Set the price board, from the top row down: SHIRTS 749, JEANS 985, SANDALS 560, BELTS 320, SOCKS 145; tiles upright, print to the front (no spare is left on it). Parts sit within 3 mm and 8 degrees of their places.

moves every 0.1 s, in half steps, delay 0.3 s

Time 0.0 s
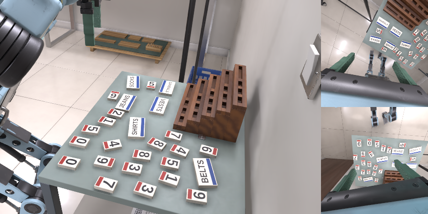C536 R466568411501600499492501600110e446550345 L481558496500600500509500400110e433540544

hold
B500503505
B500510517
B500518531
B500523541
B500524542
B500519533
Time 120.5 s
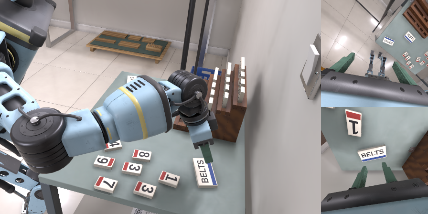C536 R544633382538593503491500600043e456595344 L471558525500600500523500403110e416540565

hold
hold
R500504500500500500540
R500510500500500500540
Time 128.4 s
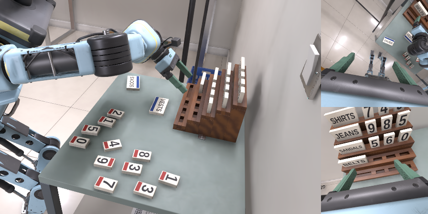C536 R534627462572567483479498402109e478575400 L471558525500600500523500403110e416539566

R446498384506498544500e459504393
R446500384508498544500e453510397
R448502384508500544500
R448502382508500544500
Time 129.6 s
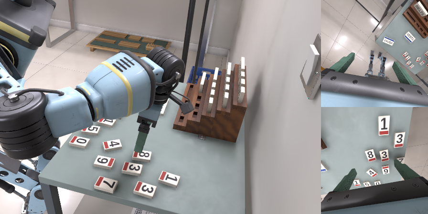C536 R498629385473596502486498401109e449583339 L471558525500600500523500403110e416540565

R498510494
R500506498
hold
hold
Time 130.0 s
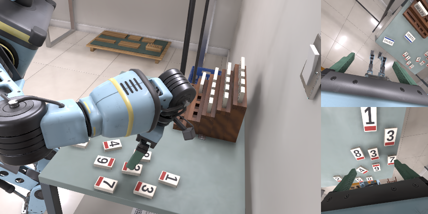C536 R496632380462592504487499401109e449585339 L471558525500600500523500403110e416540565

hold
R500506500500500500460
R500510500500498500460
R500516498500498500460
R500522498500500500460
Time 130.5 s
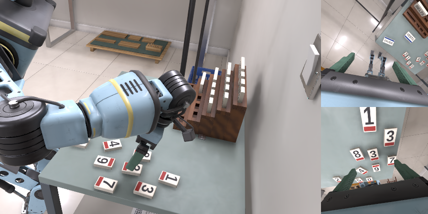C536 R496633379462592504487499401109e449585339 L471558525500600500523500403110e416540565

R500528498500500500468
R500532500
R500534500
R500536500
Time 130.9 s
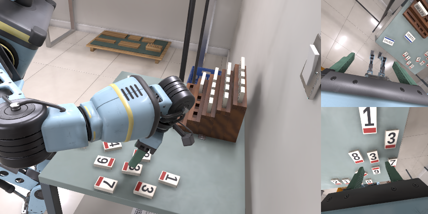C536 R496637379462592504487499401053e449586339 L471558525500600500523500403110e416540565

R500538500
R500534500
R500524500
R502516500
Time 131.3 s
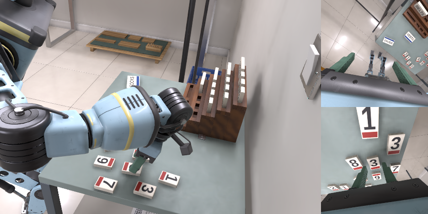C536 R496645379462592504488499401043e449589339 L471558525500600500523500403110e416540565

hold
R500502500
hold
hold
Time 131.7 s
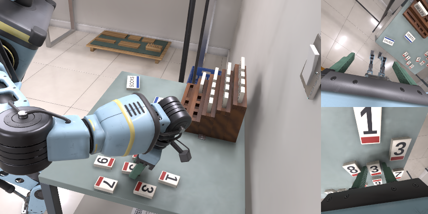C536 R496650379462592504488499401043e450591339 L471558525500600500523500403110e416540565

R500500500500500500460
R500500500500500500460
R500500500500500500460
R500500500500500500490
R500498500500500500490
R500486500500500500490
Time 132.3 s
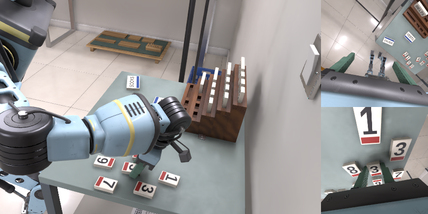C536 R496650379462592504488499401034e450591339 L471558525500600500523500403110e416540565

R502472504498500496500
R514458527497500482500e500478504
R531448554493502468500
R549448582488502453500
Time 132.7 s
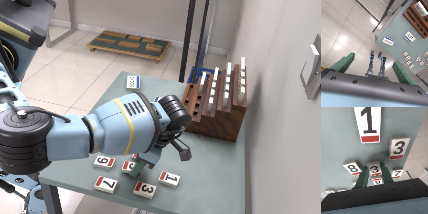C536 R496648379462593503488499401033e450590339 L471558525500600500523500403110e416540565

R561454603487502441500
R568458613489502439500e540466547
R570462615491504443500e547464560
R572466616491504445500e552466574
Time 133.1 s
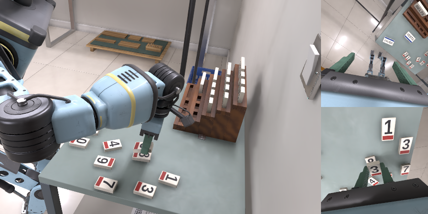C536 R505637393490599497486495401033e452585341 L471558525500600500523500403110e416539566

R572470616492502447500
R572474616491500445500
R572478614491502445500
R572484614491502441500
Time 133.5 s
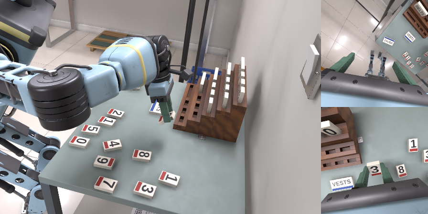C536 R520629419534594489482495402033e462578354 L471558525500600500523500403110e416540565

R571488610489502437500e538500621
R564498593489500437500e529512612
R552504572491500445500e520522591
R538512543495500462500
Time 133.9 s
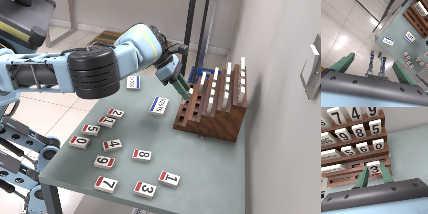C536 R536624445570569483479497402033e473575377 L471558525500600500523500403110e416540565

R524516520496500478500
R512514503497502490500
R504508500
hold
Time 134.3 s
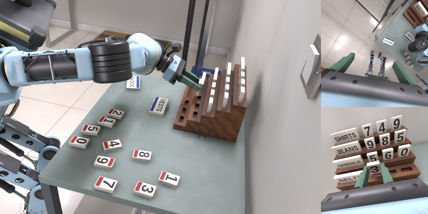C536 R546625459590540480479500402033e478578397 L471558525500600500523500403110e416540565

R500504498
hold
hold
R500504498
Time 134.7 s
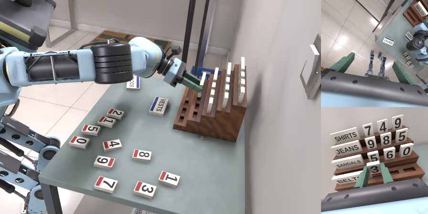C536 R547627459591537480478500402033e479580399 L471558525500600500523500403110e416540565

R498508498
R498512498
R500516498
R500518500
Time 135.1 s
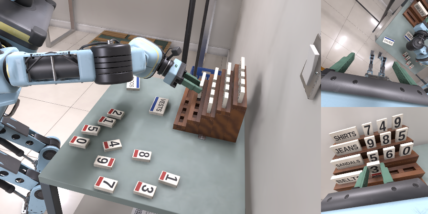C536 R547628459590537480478499402033e479580399 L471558525500600500523500403110e416540565

R500520500
R500520500
R500514500
hold
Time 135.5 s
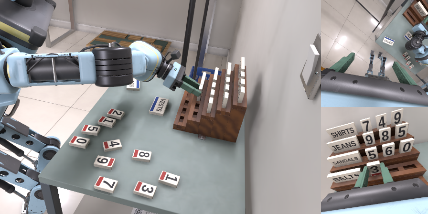C536 R547631459591537479478499402033e479582399 L471558525500600500523500403110e416540565

hold
R500502500500500500510
hold
hold
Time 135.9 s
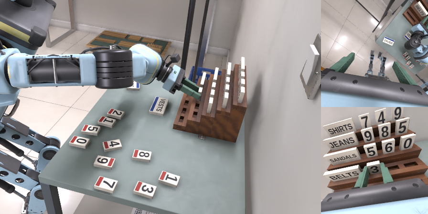C536 R547633459591537480478500402033e479584400 L471558525500600500523500403110e416540565

hold
R498496500
R490492503
R476488504500500502500
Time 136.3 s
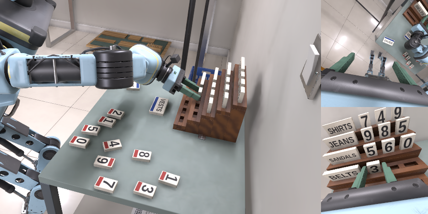C536 R547634459590537480478500402043e479584400 L471558525500600500523500403110e416540565

R454480502503500512500
R434476497508500527500
R414482485514500547500e488462449
R398490474517502565500
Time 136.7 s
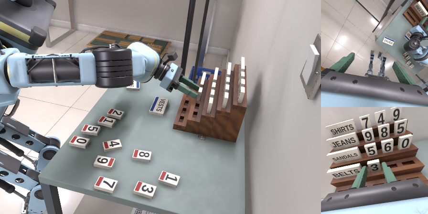C536 R543632459590539480478500402043e479583399 L471558525500600500523500403110e416540565

R387496467518502573500
R381500464518502573500
R376508462518502573500
R374514460518502575500e482518433
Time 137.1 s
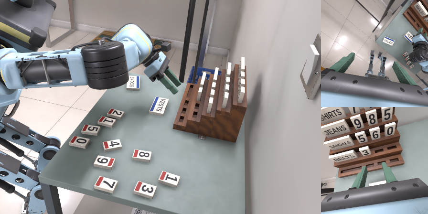C536 R523628456568572485477501403043e477576389 L471558525500600500523500403110e416540565

R374518458518502577500e480526433
R380520460517502579500e481536437
R403524468516502575500e484544453
R432526478513502565500e489544465
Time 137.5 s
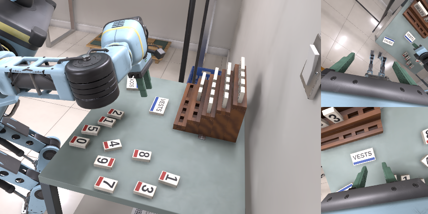C536 R496630447521598496475502403043e473578374 L471558525500600500523500403110e416540565

R459526485510502545500e495536482
R479522492506500524500e497522492
R490514497503500510500
R496508498
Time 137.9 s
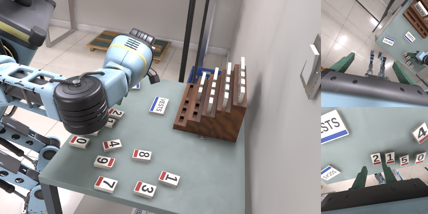C536 R477635440470595507474499404043e469586363 L471559525500600500523500403110e416540566

R500504500
hold
hold
hold
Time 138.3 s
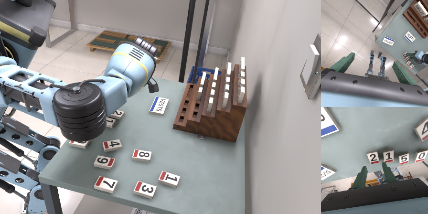C536 R475638440464593509474499404043e469590361 L471558525500600500523500403110e416540565

R500510500
R500520500
R502530500
R502536500
R500538500
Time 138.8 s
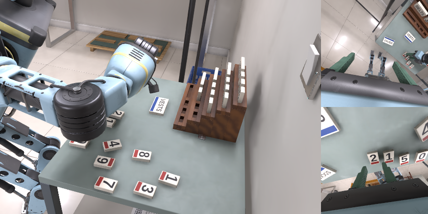C536 R475639440464593509474499404043e469590361 L471558525500600500523500403110e416540565

R500534500
R500524500
R500514500
R500508500
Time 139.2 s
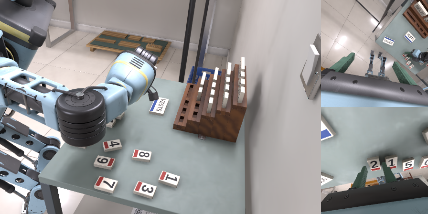C536 R475646440464593509474499404043e469594361 L471558525500600500523500403110e416540565

hold
hold
R500500500500500500460
R500500500500500500460
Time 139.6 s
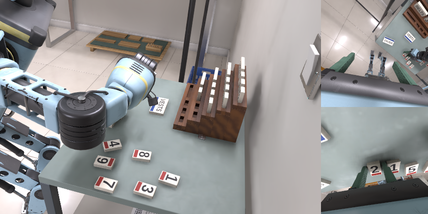C536 R475650440464593509474499404043e469596361 L471558525500600500523500403110e416540565

R500500500500500500460
hold
R500498500
R500488500
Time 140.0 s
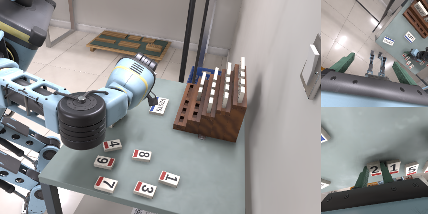C536 R475650440464593509474499404033e469596361 L471558525500600500523500403110e416540565

R504474500500500496500
R522458502497500482500e503464508
R549444506491500465500
R579442510487498443500
R605446511484498429500
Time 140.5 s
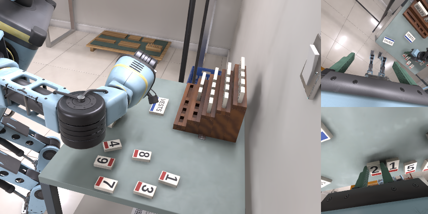C536 R476646440467594508474499404033e469592362 L471558525500600500523500403110e416540565

R621452512484498425500e509452535
R627456512484498427500e509460537
R632460513482498427500e511472541
R632464513482498427500e514484545
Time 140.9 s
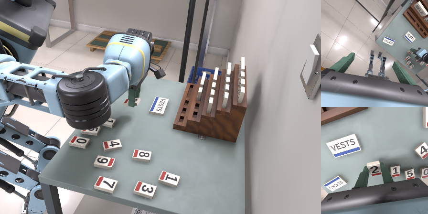C536 R495634442511599498475501403033e471581368 L471558525500600500523500403110e416540565

R625476512482498427500e513496541
R615484511482498427500e513504539
R591496507482498433500
R567504505485500445500
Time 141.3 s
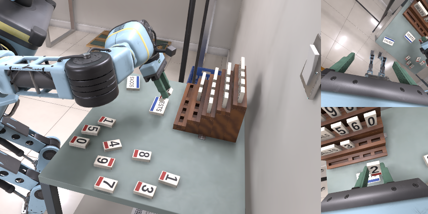C536 R520626444555583488477501403033e473577375 L471558525500600500523500403110e416540565

R542512503491500465500
R524516500494498480500
R510512499
R502510500
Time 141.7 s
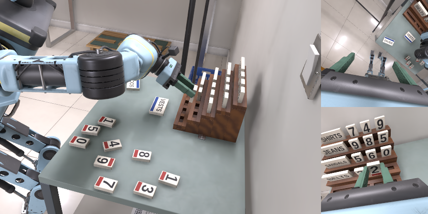C536 R541624446587546481478500402033e476580383 L471558525500600500523500403110e416540565

hold
hold
R500500500500502500500
hold
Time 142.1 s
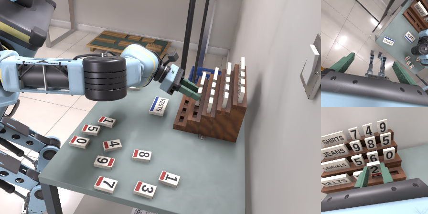C536 R544627446591538480479500402033e477582385 L471558525500600500523500403110e416540565

hold
R500504498
R500508498
R500512500
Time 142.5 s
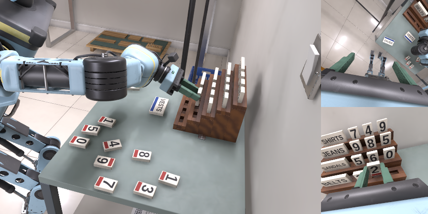C536 R544627446590538480478500402033e477582385 L471558525500600500523500403110e416540565

R500514500
R500518500
R500522498
R500518500
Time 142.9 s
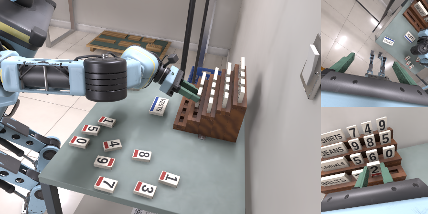C536 R544629446590538480478500402033e478584386 L471558525500600500523500403110e416540565

R500512500
R500506500
hold
hold
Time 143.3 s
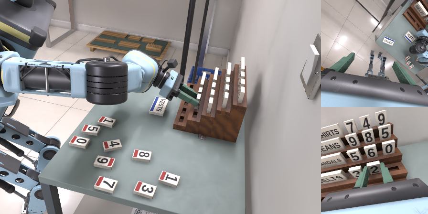C536 R544633446590538480478500402033e478586386 L471558525500600500523500403110e416540565

R500500500500500500510
hold
hold
hold
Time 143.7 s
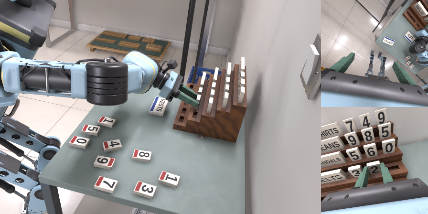C536 R544633446590537480478500402033e478586386 L471558525500600500523500403110e416540565

R494498500
R484492503
R464482501500500506500
R439476491503500518500e490472475 Le500500502
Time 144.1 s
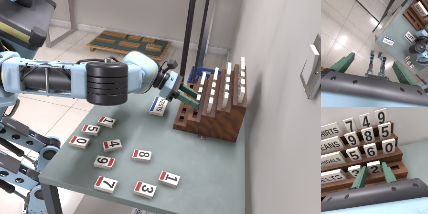C536 R544633446590537480478500402043e478586386 L471558525500600500523500403110e416540565

R414478475507500534500e482466453
R396486456510500551500e472468428
R385494443511500561500
R378498438511500563500
